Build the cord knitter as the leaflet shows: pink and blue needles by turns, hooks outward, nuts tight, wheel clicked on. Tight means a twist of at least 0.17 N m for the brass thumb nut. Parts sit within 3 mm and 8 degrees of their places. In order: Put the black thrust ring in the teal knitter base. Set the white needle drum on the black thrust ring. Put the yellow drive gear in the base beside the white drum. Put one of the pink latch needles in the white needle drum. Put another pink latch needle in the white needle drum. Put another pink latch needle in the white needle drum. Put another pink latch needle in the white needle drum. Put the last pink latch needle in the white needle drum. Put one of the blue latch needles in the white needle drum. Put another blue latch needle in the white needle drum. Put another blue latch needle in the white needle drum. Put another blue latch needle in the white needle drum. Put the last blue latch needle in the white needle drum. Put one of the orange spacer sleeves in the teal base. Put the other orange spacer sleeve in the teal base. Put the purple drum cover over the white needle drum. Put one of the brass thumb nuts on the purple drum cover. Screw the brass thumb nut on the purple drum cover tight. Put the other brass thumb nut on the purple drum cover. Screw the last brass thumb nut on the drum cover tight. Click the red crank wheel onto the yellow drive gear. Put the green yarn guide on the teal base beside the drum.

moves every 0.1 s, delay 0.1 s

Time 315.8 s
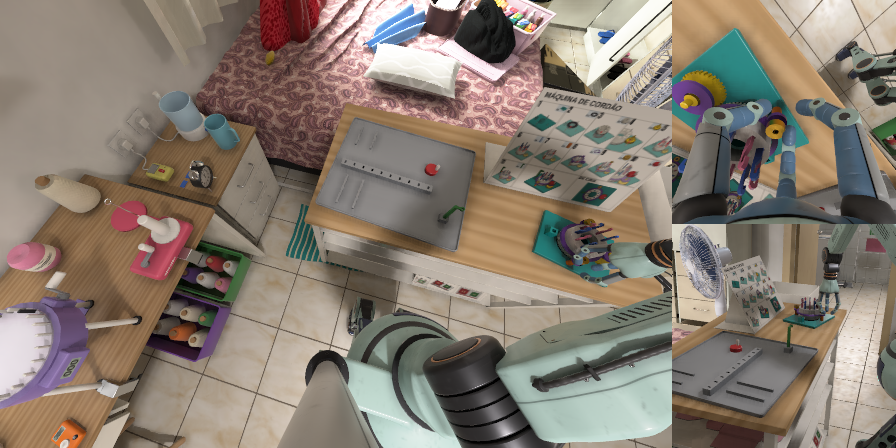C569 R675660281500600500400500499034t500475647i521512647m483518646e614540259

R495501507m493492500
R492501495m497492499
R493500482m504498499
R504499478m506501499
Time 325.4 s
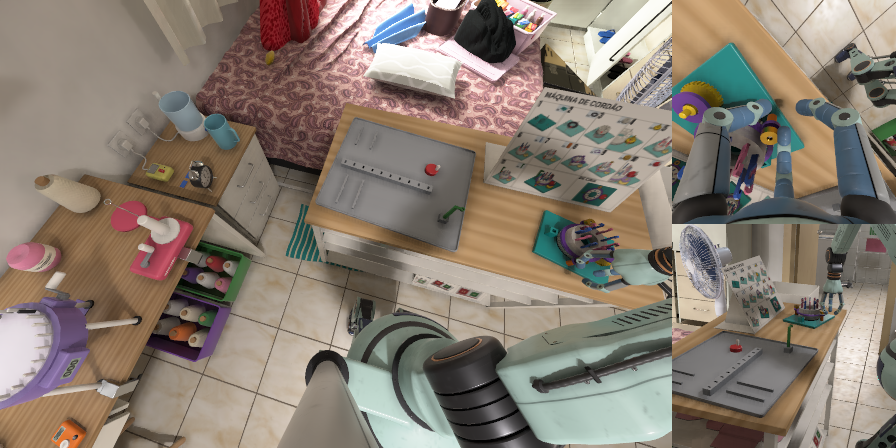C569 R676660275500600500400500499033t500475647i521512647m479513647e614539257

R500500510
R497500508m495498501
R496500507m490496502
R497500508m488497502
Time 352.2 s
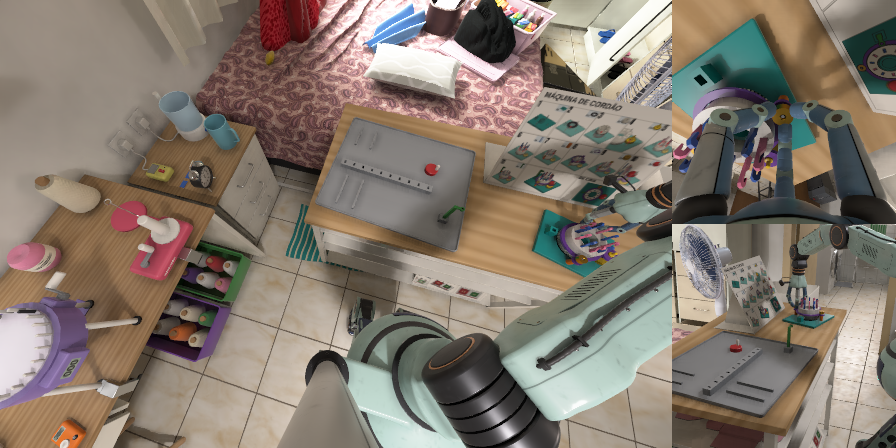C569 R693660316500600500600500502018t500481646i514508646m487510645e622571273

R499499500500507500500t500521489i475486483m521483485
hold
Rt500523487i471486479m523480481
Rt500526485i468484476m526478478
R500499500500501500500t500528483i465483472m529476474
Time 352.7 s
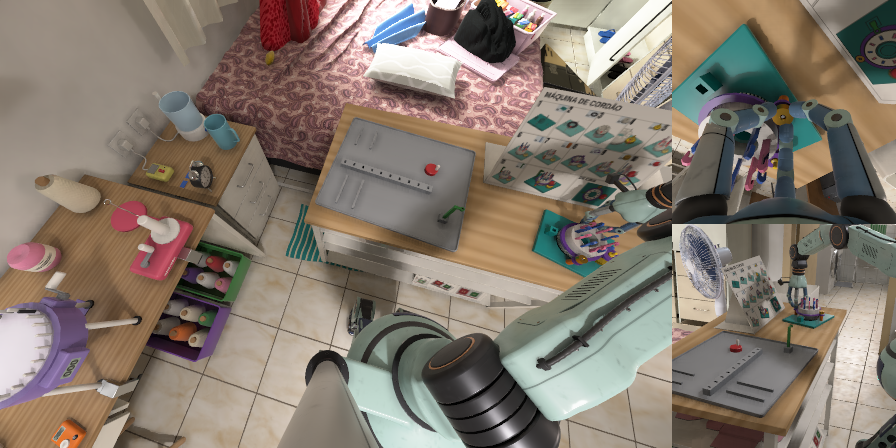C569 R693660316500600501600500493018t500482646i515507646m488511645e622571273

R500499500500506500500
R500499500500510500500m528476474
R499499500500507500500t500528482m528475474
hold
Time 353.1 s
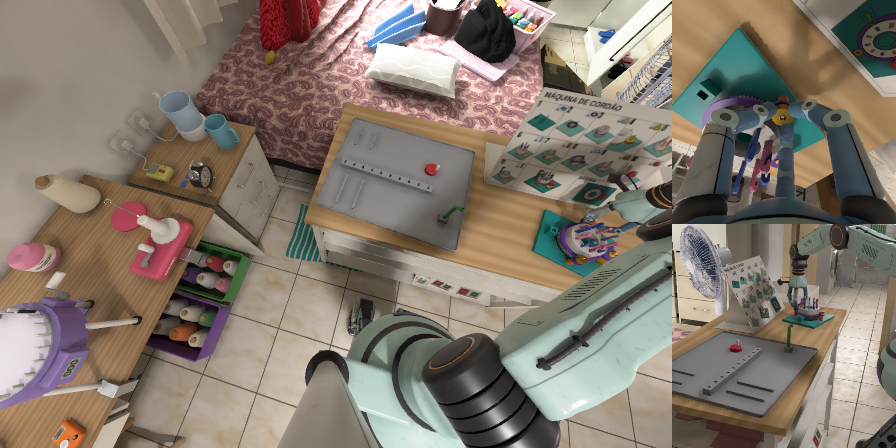C569 R693660316500600501599500485018t500482646i514506645m488511645e622571273

Ri465485472m526474474
R500499500
hold
Rm526472475
hold
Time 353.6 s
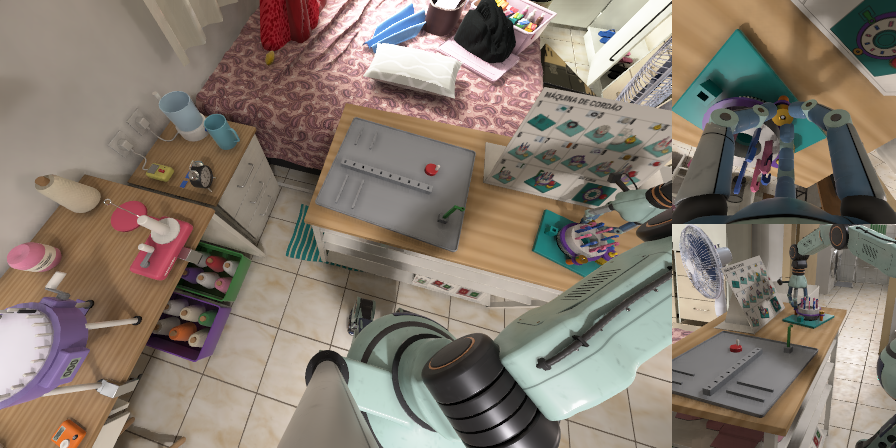C569 R693660316500600501599500484017t500482645i514506645m488511645e622571273

hold
Ri465486473m526472474
R499498500
R499498500500501500500
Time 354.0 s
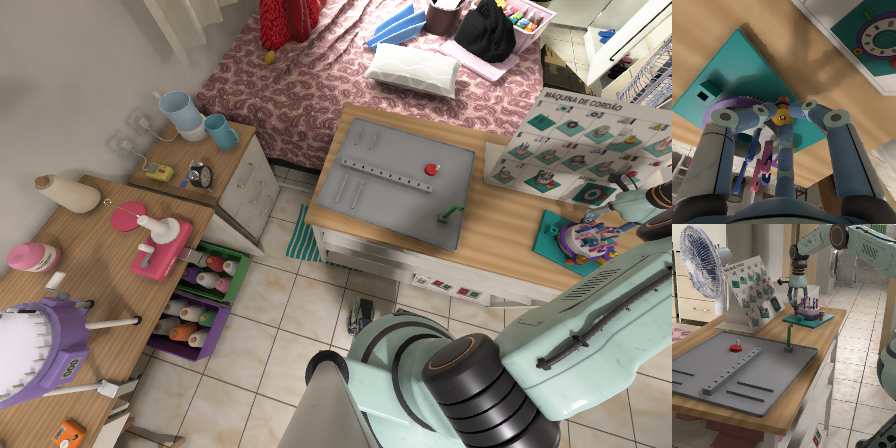C569 R693660316500600500599500484018t500482645i514507645m487510645e622571273

hold
hold
hold
R500498500500506500500
R500498500500511500500
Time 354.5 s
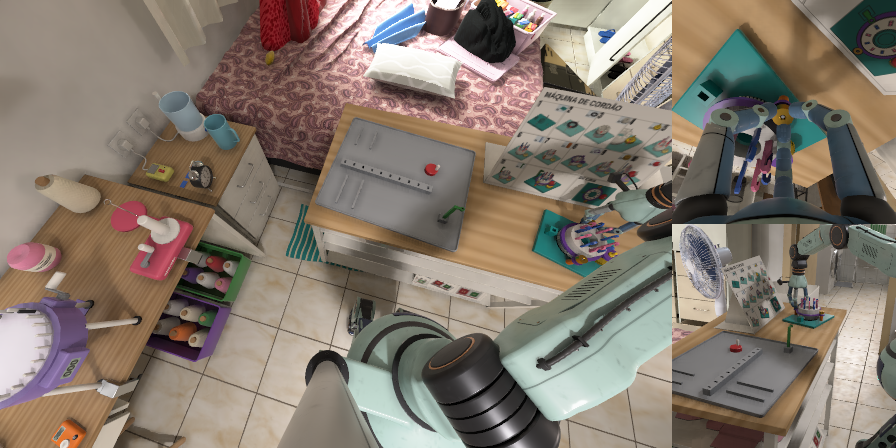C569 R693660316500600500599500484017t500482645i514507646m486508645e622571273

R499498500500508500500i464486472m528475474
hold
R500499500
Ri464488472m526473474
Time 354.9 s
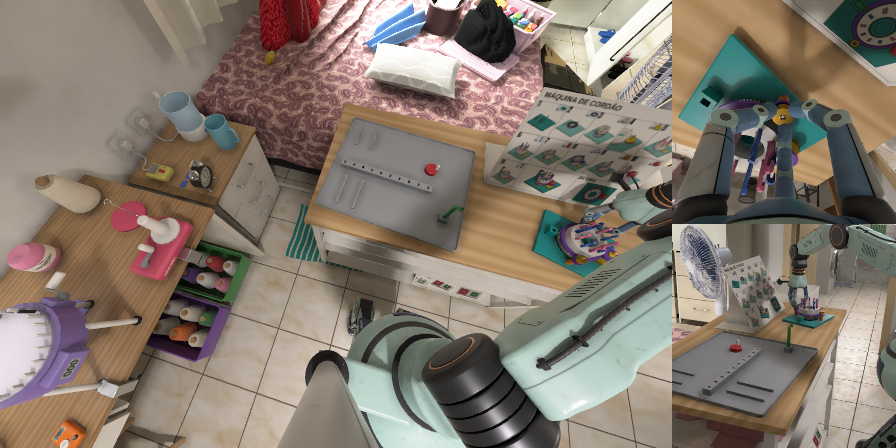C569 R693660316500600500597500475017t500482645i514506646m487509645e622571273

hold
Rt500522487i473488481m524481481
R500498500t500508496i489496495m508492495
Rt500499500i501500500m499500500
R500495501500497500500t500497500i502502500m497501500
R500492501500491500500t500496500i503503500m496502500
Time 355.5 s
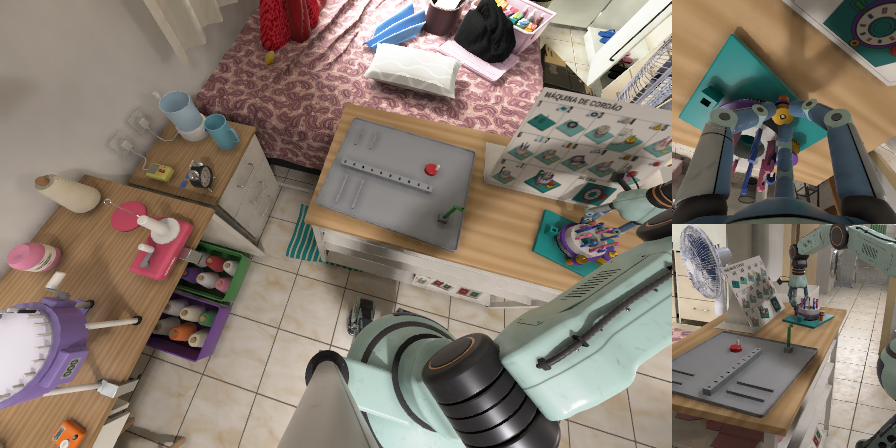C569 R693660316500600500597500475020t500481646i516506646m486510646e622571273

R500491501500488500500
R499492500500488500500t500499500i504503500m497501500
R499495500500492500500t500499500i503503500m497501500
Rt500499501m497501501
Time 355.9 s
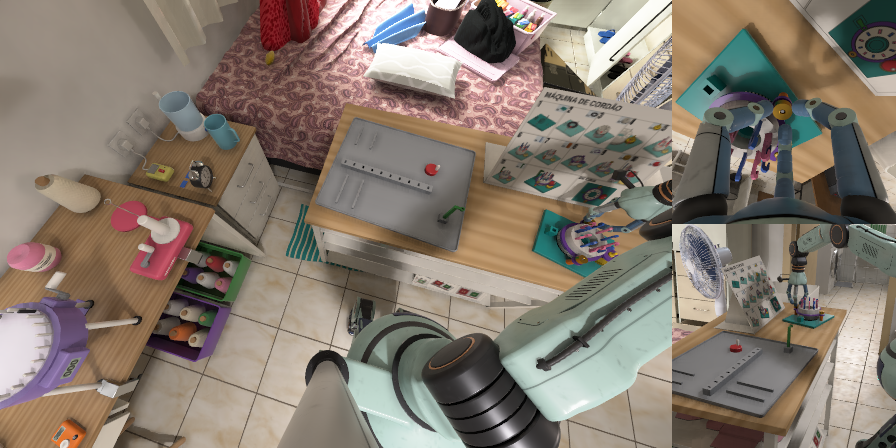C569 R693656316500600500600500490028t500477646i519509646m482512646e621569273

Rt500498501i501502501
Rm498500501
Ri501501500
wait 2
R500501500
hold
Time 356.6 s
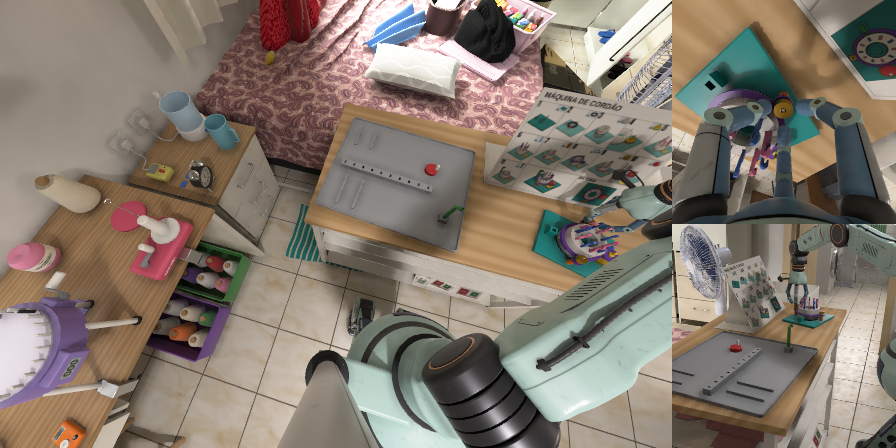C569 R693656316500600500600500493034t500475647i522512646m479512647e621569273

hold
hold
R501502499500503500500
R501503498500505500500
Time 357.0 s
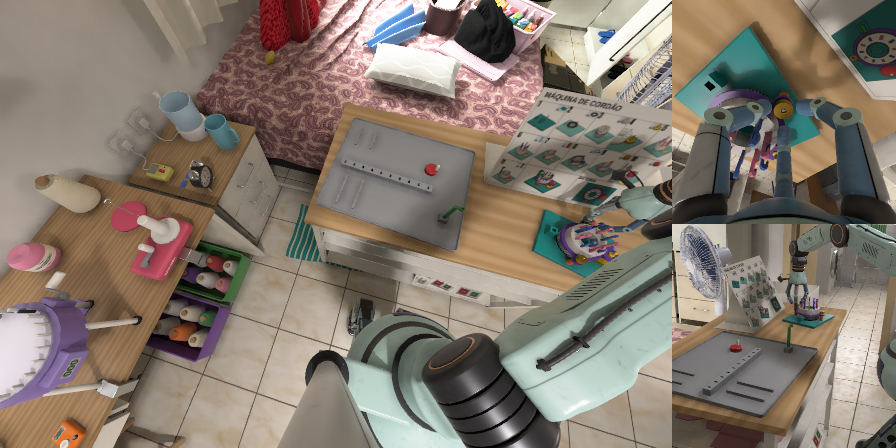C569 R693656316500600500600500492034t500475647i522512646m479512647e621569273

R500503497500504500500
R497501497
R496500499
R497500502
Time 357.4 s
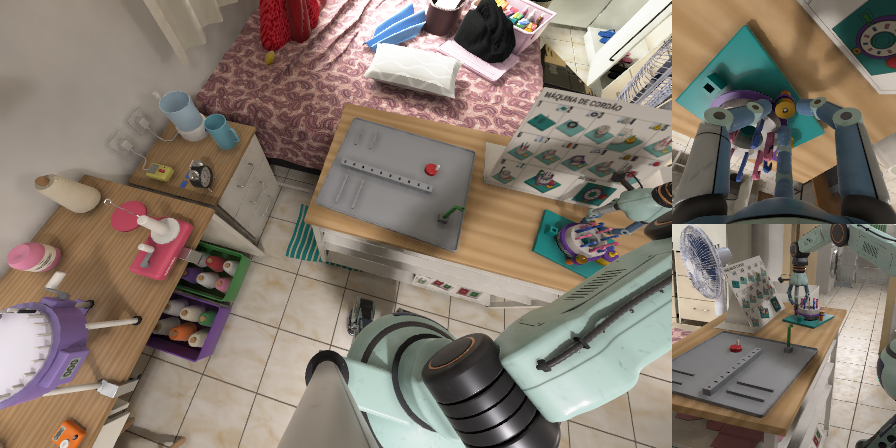C569 R692657315500600500599500488034t500475647i522512646m479513647e621568273

R497501503
R498501503
R500498503m498499500
R502496503m498499500
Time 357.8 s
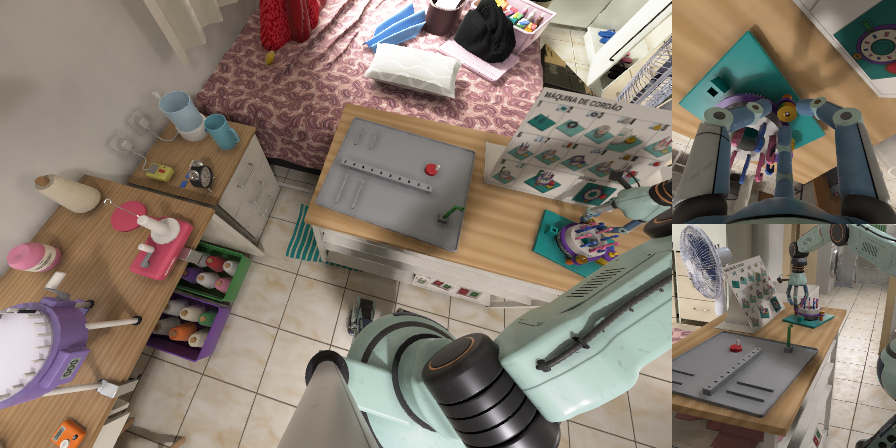C569 R691657316500600500599500488034t500475647i522512646m479513647e621568273

R504493503m499500500
R504492502
R503494501m501500500
hold
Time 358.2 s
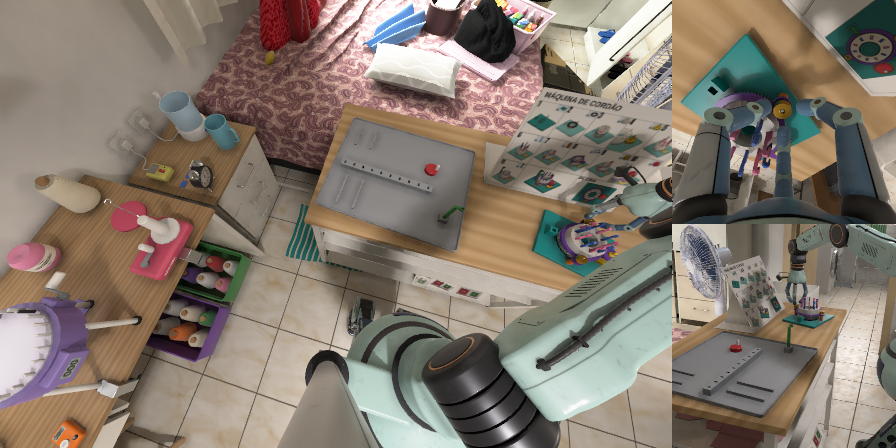C569 R693654317500600500599500488034t500475647i522512646m478512647e621569274

hold
hold
R500504498500495500500
R500509497500491500500
R500510497500490500500
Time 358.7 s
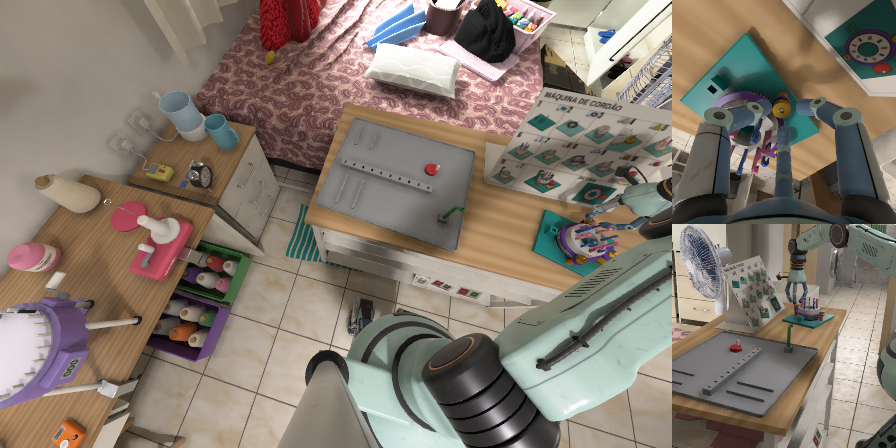C569 R693655317500600500600500491034t500475647i522512646m479512647e621570274

R499510499500490500500t500501500m501499500
R499508499500490500500t500504499i495498499m506497498
R499507500500490500500t500501500i499500500m501500500
R500504500500493500500
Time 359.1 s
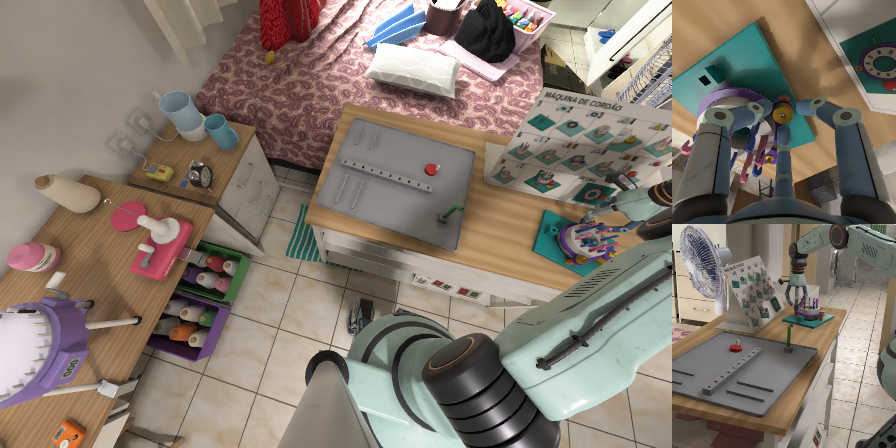C569 R693659316500600500600500506031t500477646i521512646m480511646e622571274

hold
hold
Rt500505500i497498500m504497500
R500500499
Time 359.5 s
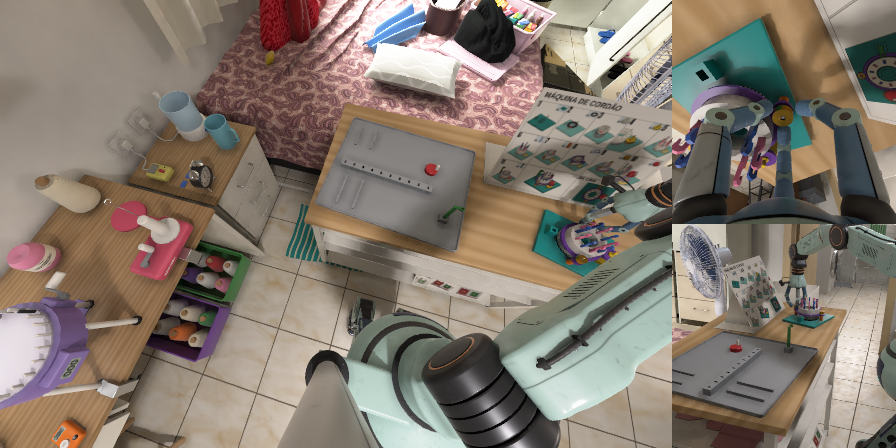C569 R693660316500600500599500512031t500477646i520512646m480512647e622571274

Rt500505500i497498500m504497500
Rt500499500i497498501m501500500
Rt500499500i497498501
Ri496498500
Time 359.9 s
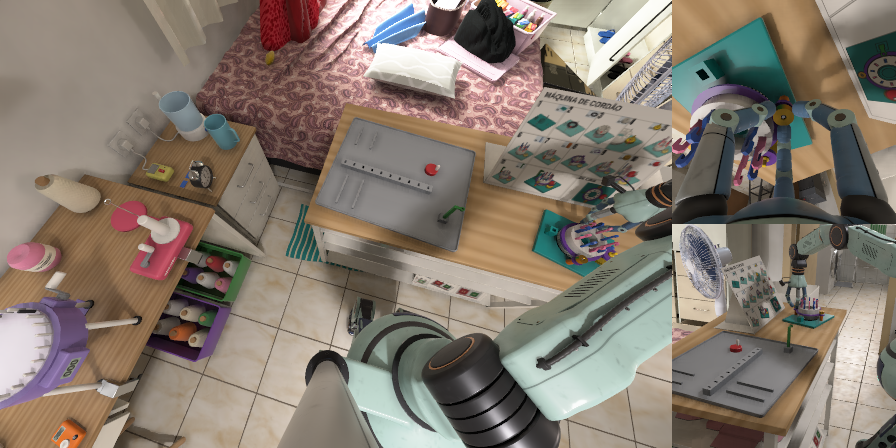C569 R693660316500600500599500512024t500480647i517510647m483510647e622571274

Ri495497500
Rt500506497i492496496m508495496
R499500500500501500500t500514494i483491490m517489491
R499500500500505500500t500515493i482490488m519489489
R500500500500509500500t500516493i479488486m522487487
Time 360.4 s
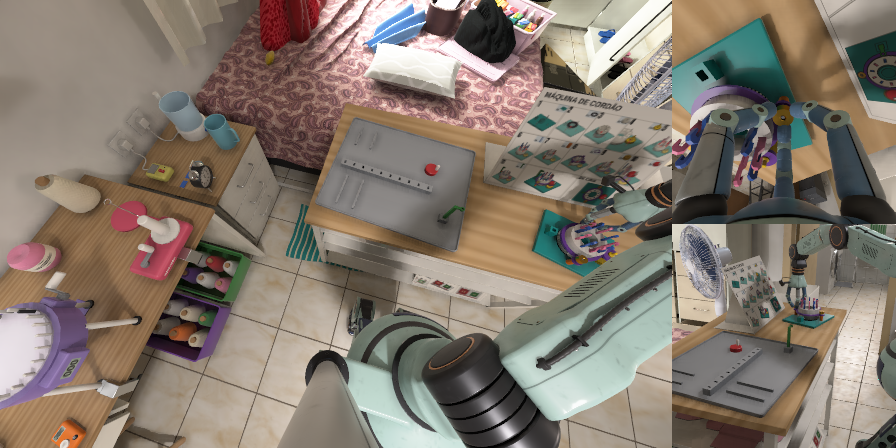C569 R693660316500600500599500511019t500482646i514508647m484510646e622571273

R500500499500511500500t500518490i476487483m525484483
R500499499500511500500t500519490i474487482m526483482
R500499500500507500500t500521488i472487480m526481480
Rt500523487i468487477m528479477
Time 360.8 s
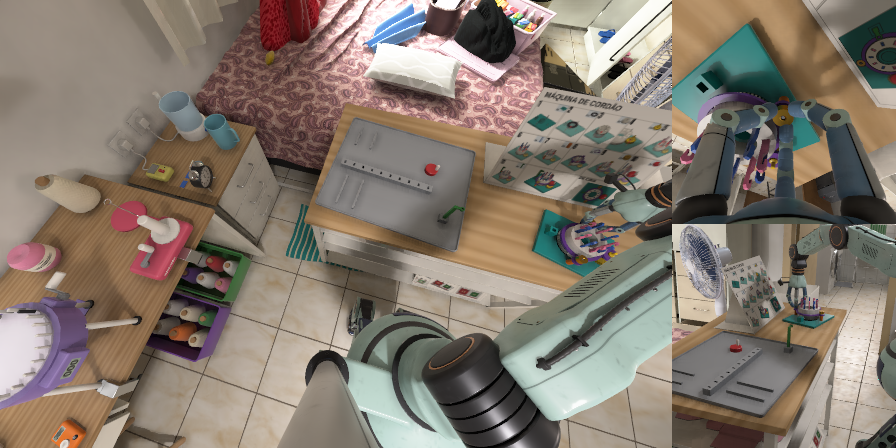C569 R693660316500600500600500495018t500483646i515505646m487512646e622571273

Rt500520489i471489481m524480481
Rt500523487i468488477m527478477
Rt500525484i465487473m530476473
Rt500527483i464486471m531475471
Ri464487472
R499498499m531474471
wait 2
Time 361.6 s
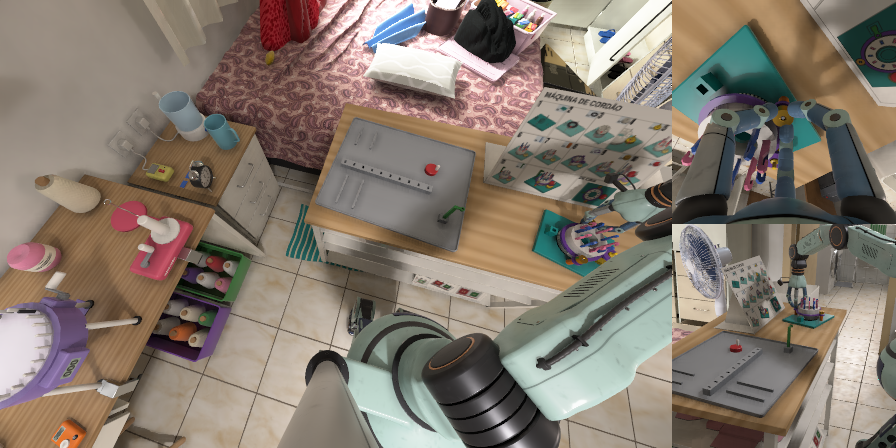C569 R693660316500600500600500495017t500483645i514505646m487512646e622571273

R500498499500504500500
R500498499500508500500i463488472m531473471
hold
hold
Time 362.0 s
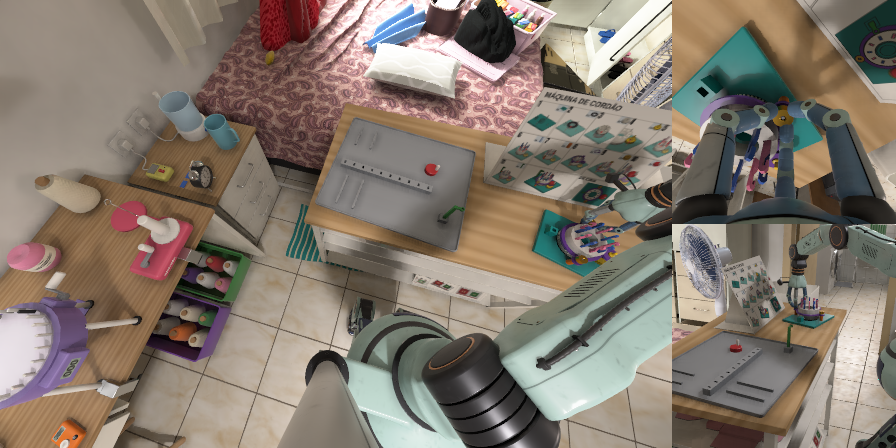C569 R693660316500600500599500490017t500483645i514505646m487512646e622571273

hold
R499498499500503500500i463489472m530472471
R499498499500505500500t500520489i472487481m526480479
R499498500500504500500t500507497i491494495m509491495
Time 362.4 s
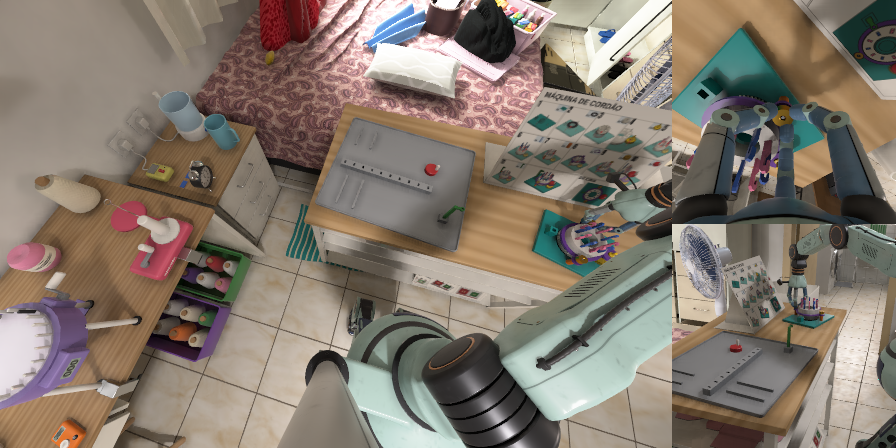C569 R693660316500600500599500487017t500483645i512509646m487512646e622571273

Rt500499500i502498500m499500500
Rt500498500i504499500m497501500
R500499500
hold
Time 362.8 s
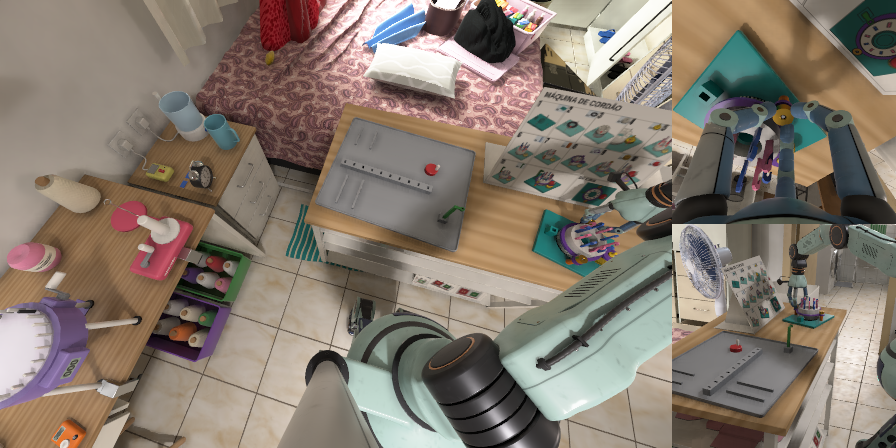C569 R693660316500600500599500484022t500481646i515509646m485513647e622571274

R500500500t500496500i505502500m496501500
R500497500500497500500t500495500i505503500m496500500
R500495501500494500500m496499500
Rt500498501i502502501
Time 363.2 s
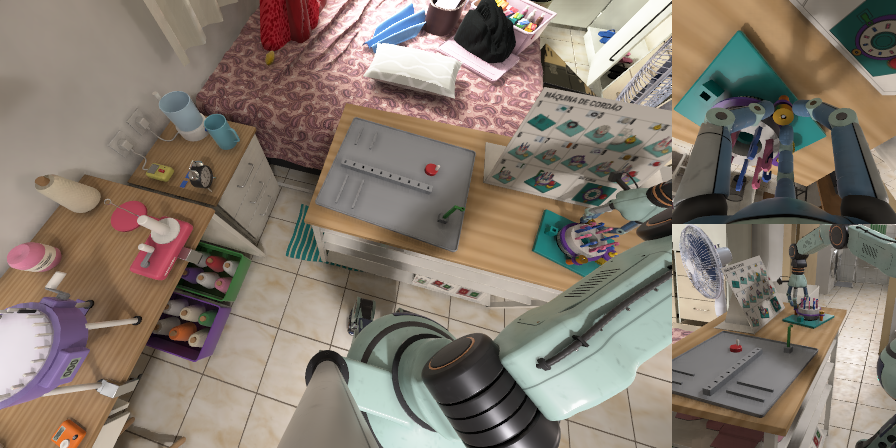C569 R693659316500600500599500485029t500477646i520510646m482514646e622570273

R500499501500498500500m498499501
hold
Ri500501500m499500500
hold
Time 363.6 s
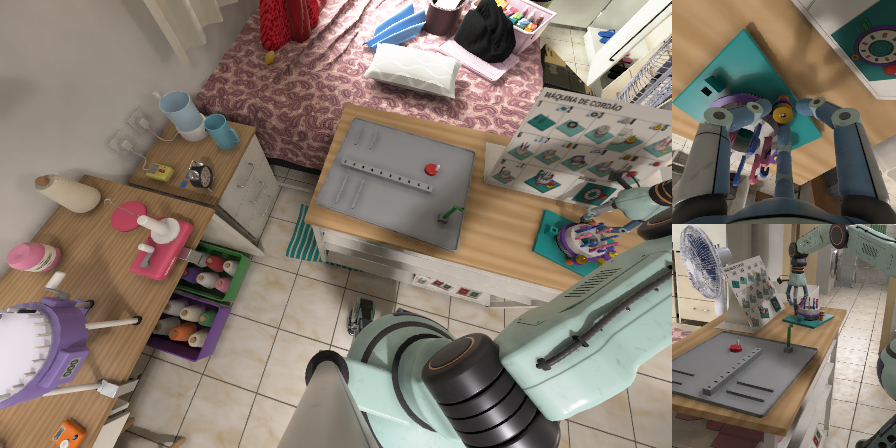C569 R693658317500600500599500490034t500475647i522512647m479513647e622570274

hold
R501501500
hold
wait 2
R500492500
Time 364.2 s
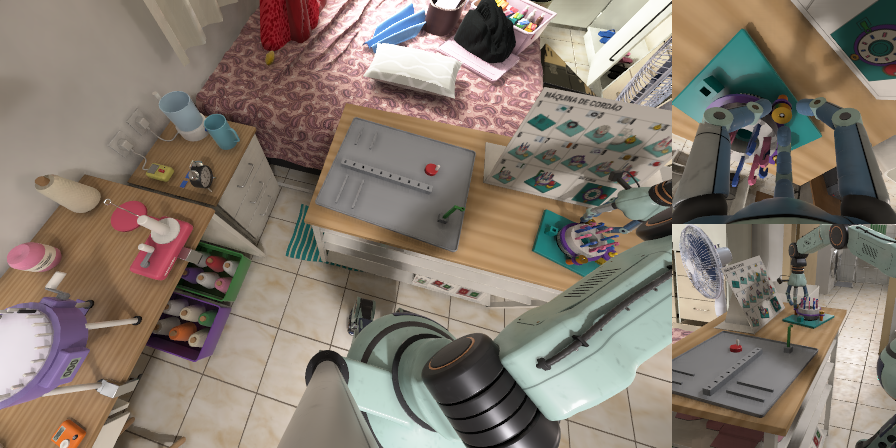C569 R693658317500600500599500490034t500475647i522513647m479513646e622571274

R499483500
R497471501500501500500
R491463504500503500500
R477469511500508500500
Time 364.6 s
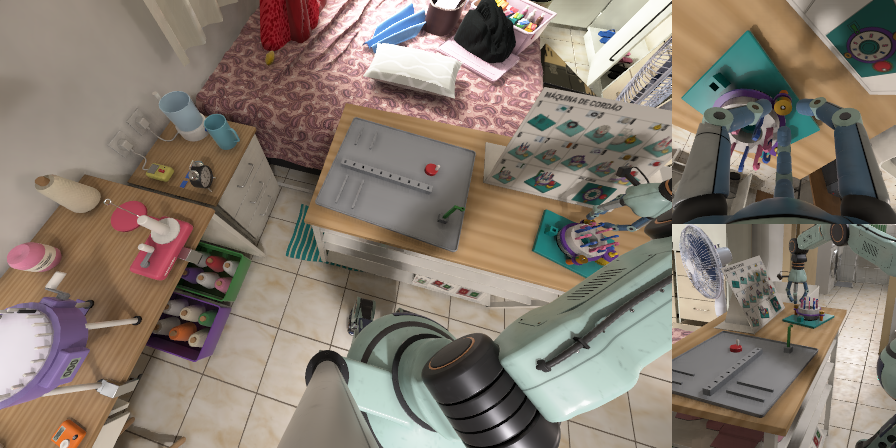C569 R692651317500600500599500489034t500475647i522513647m479513646e620567273

R462482519500512500500t500494500i505503500m495503500
R451492525500515500500t500486500i512507500m488507500
R445497527500518501500
R442499528500519501500
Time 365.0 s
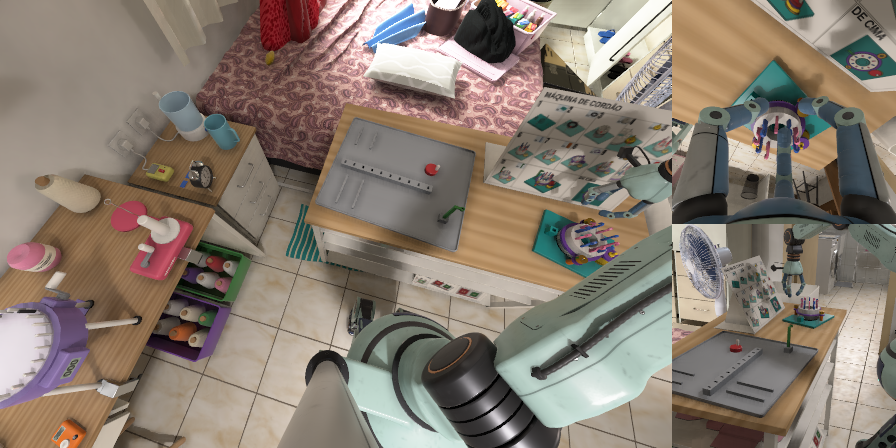C569 R678642324501600500596499473045t500469647i526515647m474515646e611551276

R443500528500518501500
R443500529500518501500
R442500529499519501500m499500500
R443499528499519500500
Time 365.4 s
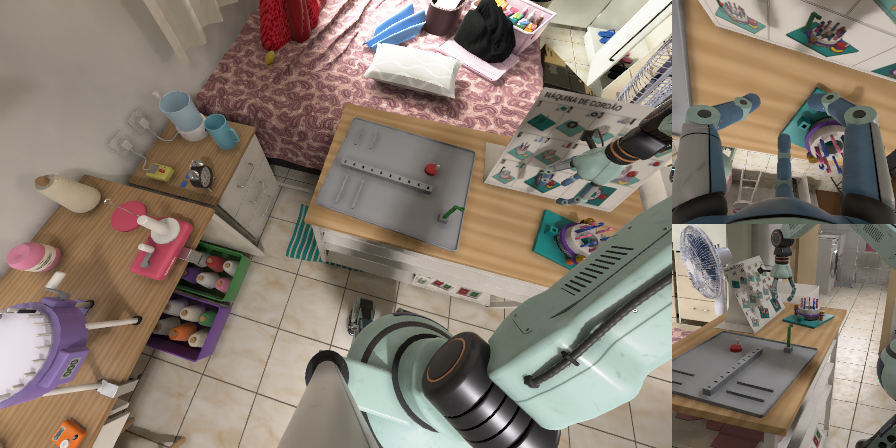C569 R653642336500600501585500447061t500461647i533519647m467519646e597541281

R443499528500519500500
R442500529500519501500
R442500529500518501500
R444500528500518500500
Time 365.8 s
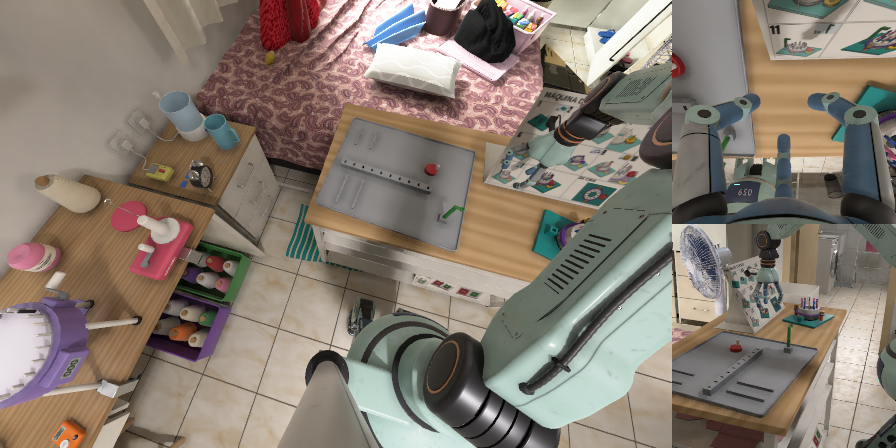C569 R627642348500600500567500425062t500461647i534520647m466519646e584537286

R443500529500519500500
R442500529500519501500
R443501528501518501500
R447503526501517501500
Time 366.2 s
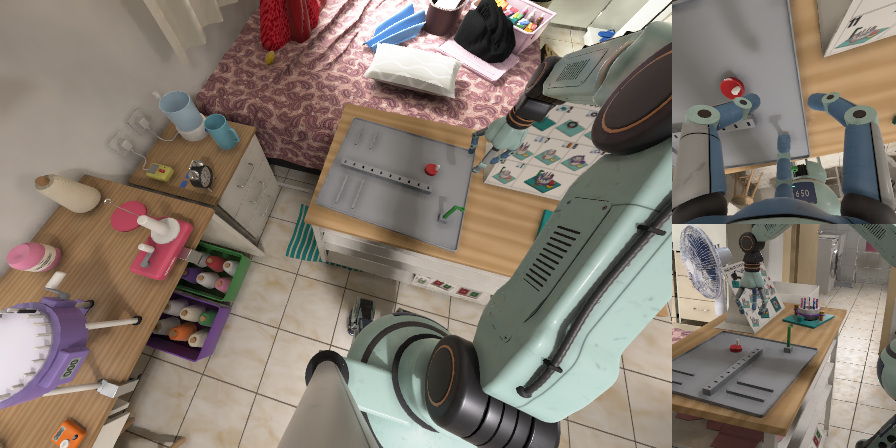C569 R602642360501600500544499410062t500461647i534520647m466519646e573536291

R453509523500516500500
R468524517500511500500
R482535510500506501500
R494533503
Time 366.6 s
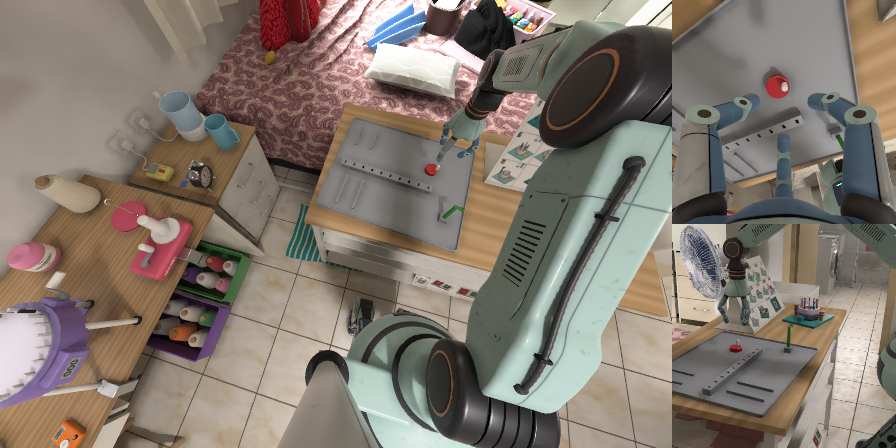C569 R583647370501600500523500403062t500461647i534520647m466519646e565540297

R499523500
R500512500501500500500
hold
hold
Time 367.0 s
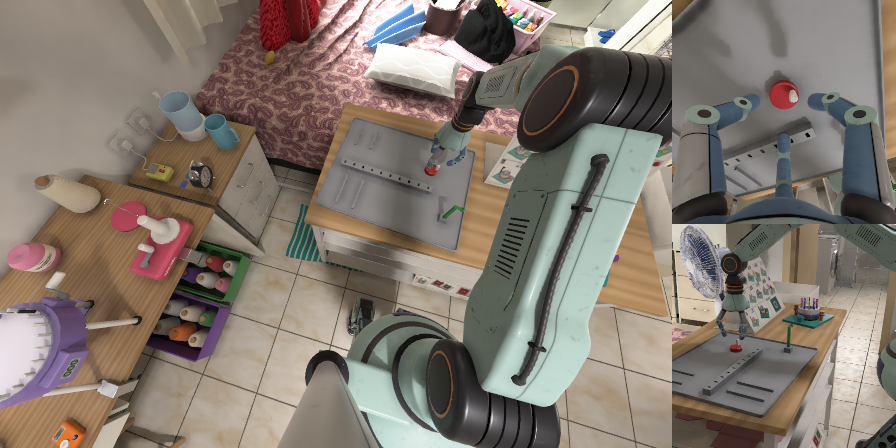C569 R581658371500600500521500402062t500461647i534520647m466519646e565546301

hold
R501508499500499500500
R502516499
R502523499
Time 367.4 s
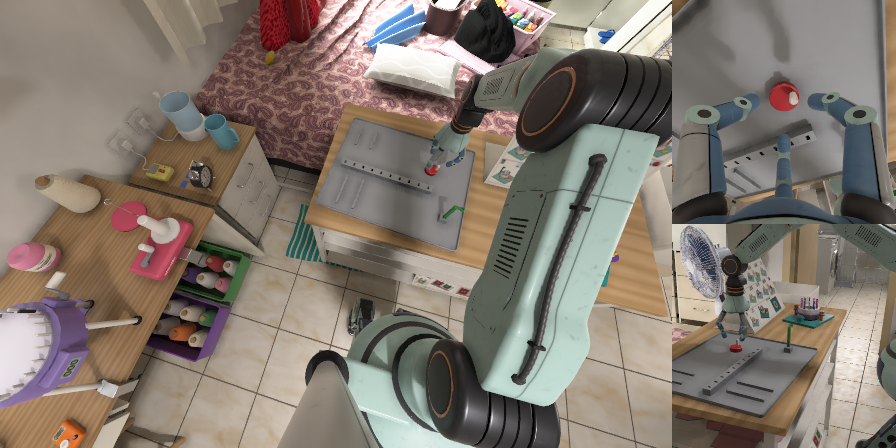C569 R581660371500600500522500402062t500461647i534520647m466519646e565546301

R501526500
R501522500
R500515500
R500508500
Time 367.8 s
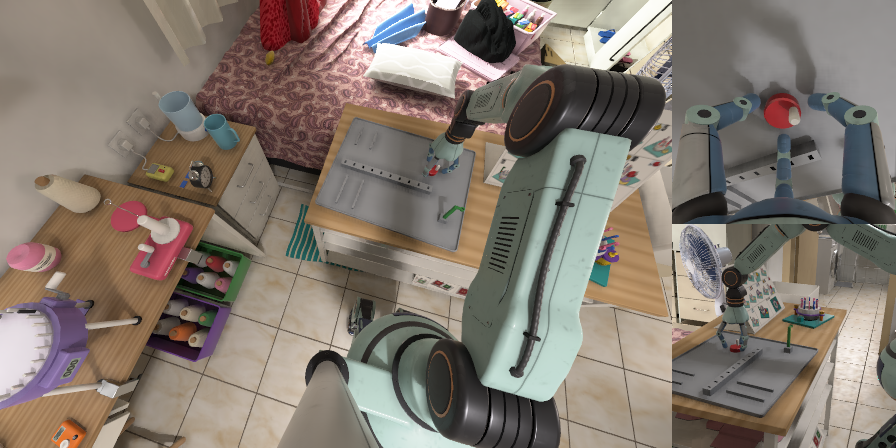C569 R582670370500600500522500402062t500461647i534520647m466519646e566552304

hold
hold
Rt500505500i496497500m504498500
hold
Rt500505500i495497500m504498500
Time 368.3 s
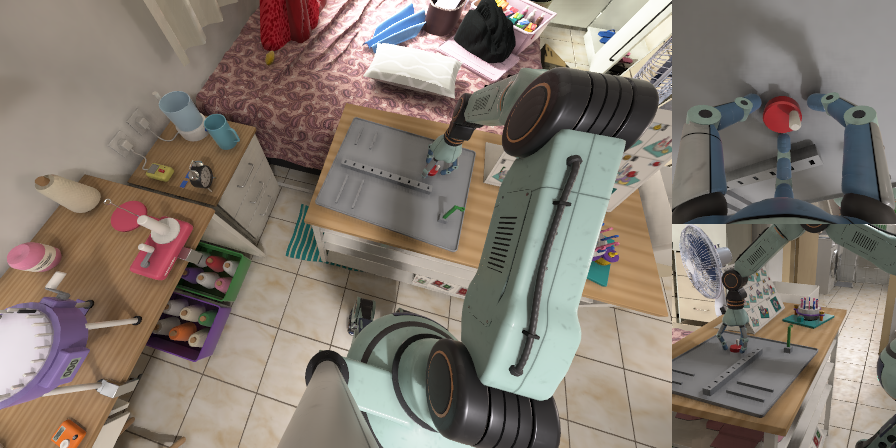C569 R582671371500600500522500402058t500464647i532518647m468518646e566553305

Rt500505500i495497500m504498500
Rt500505500i495497500m504498500
Rt500505500i495497500m504498500
Rt500505500i495497500m504498500
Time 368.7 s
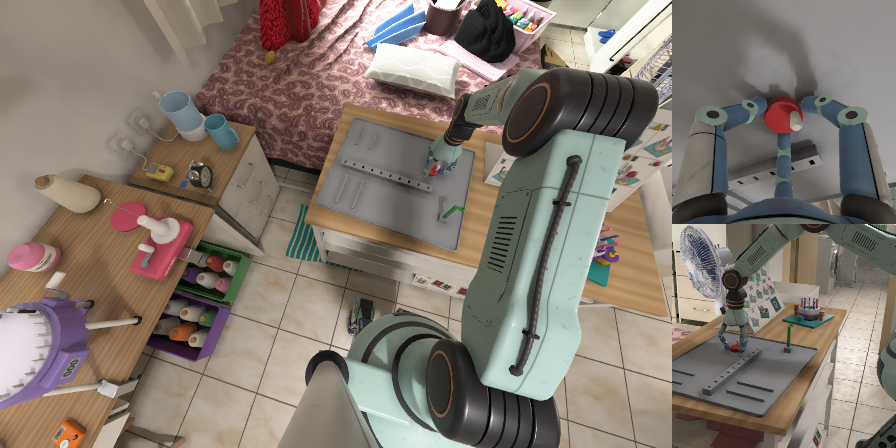C569 R582671371500600500522500402046t500470647i526515647m472516646e566553305

Rt500501500i498499500m499500500
Rt500503499i495497498m504497499
Rt500507497i491495496m509495497
Rt500509496i489493495m513493495
R500498500t500509497
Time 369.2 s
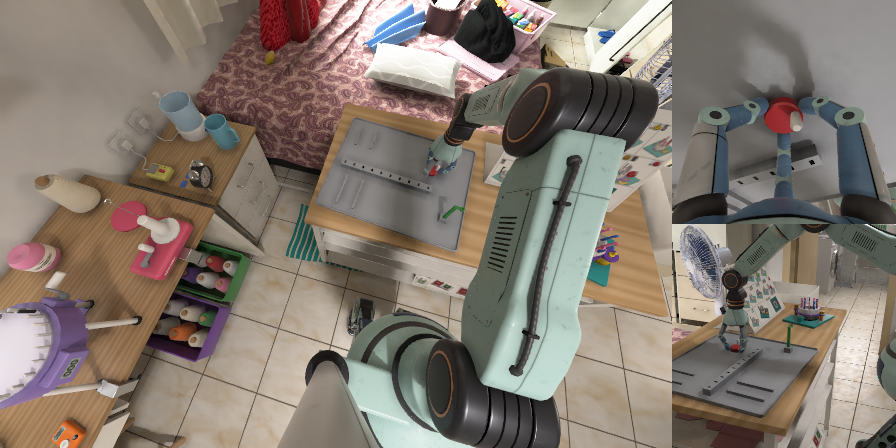C569 R582671371500600500522500402042t500472647i524514647m473515647e566553305

R500494500m511493496
R500487500i489495496
R500483500
R500483500
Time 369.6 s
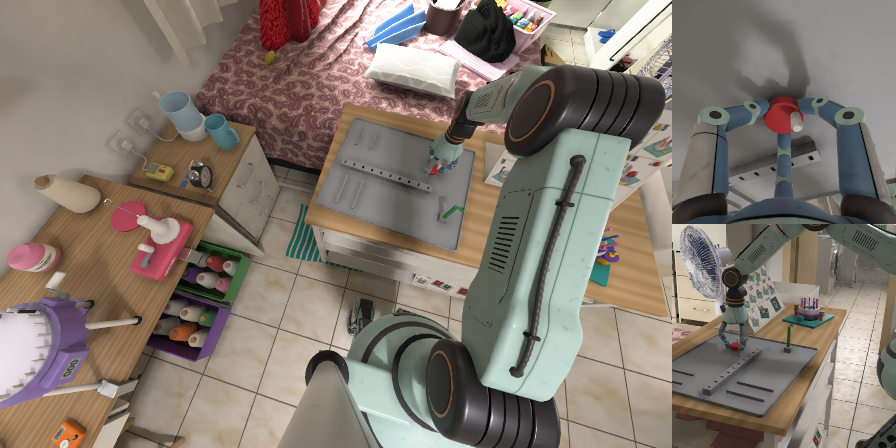C569 R582668371500600500522500402041t500472646i524513646m474515646e566552304

R500485500
R500491500
R500497500
hold
